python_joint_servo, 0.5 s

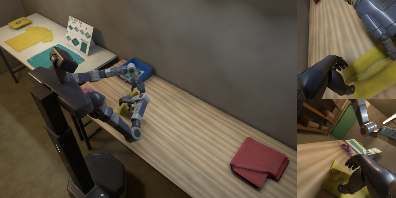R joints 53 44 -78 86 100 -82 -79, 396 -69 863, -8 36 -93, -21 91 37, 63, tips 15 7 125, 21 85 125, 4 85 125, -12 86 122, -27 81 110. L joints -5 67 -55 43 58 -82 -38, 569 -29 864, -8 36 -93, -21 91 37, 63, tips 15 -7 125, 21 -86 126, 4 -85 126, -13 -86 122, -28 -91 109. Torso joints 574. Base. Camera -460 -1228 2305, 50 52 -69, 68 -73 -6
right.servo_j([0.924, 0.760, -1.369, 1.508, 1.737, -1.423, -1.372])
right.gripper.move(0.063)
right.move_thumb(0.015, 0.007, 0.125)
right.move_index(0.021, 0.085, 0.125)
right.move_middle(0.004, 0.085, 0.125)
right.move_ring(-0.012, 0.086, 0.122)
right.move_little(-0.027, 0.081, 0.110)
left.servo_j([-0.085, 1.163, -0.956, 0.758, 1.013, -1.432, -0.670])
left.gripper.move(0.063)
left.move_thumb(0.015, -0.007, 0.125)
left.move_index(0.021, -0.086, 0.126)
left.move_middle(0.004, -0.085, 0.126)
left.move_ring(-0.013, -0.086, 0.122)
left.move_little(-0.028, -0.091, 0.109)
torso.move(0.574)
base.move(0.000, 0.000, 0.000)

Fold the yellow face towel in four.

right.servo_j([0.781, 0.876, -1.420, 1.588, 1.584, -1.327, -1.136])
right.gripper.move(0.038)
right.move_thumb(0.016, 0.025, 0.123)
right.move_index(0.021, 0.070, 0.124)
right.move_middle(0.004, 0.073, 0.124)
right.move_ring(-0.012, 0.078, 0.122)
right.move_little(-0.028, 0.079, 0.110)
left.servo_j([0.135, 1.011, -0.928, 1.024, 1.082, -1.349, -0.727])
left.gripper.move(0.048)
left.move_thumb(0.015, -0.014, 0.125)
left.move_index(0.021, -0.076, 0.126)
left.move_middle(0.004, -0.079, 0.126)
left.move_ring(-0.013, -0.076, 0.122)
left.move_little(-0.028, -0.078, 0.109)
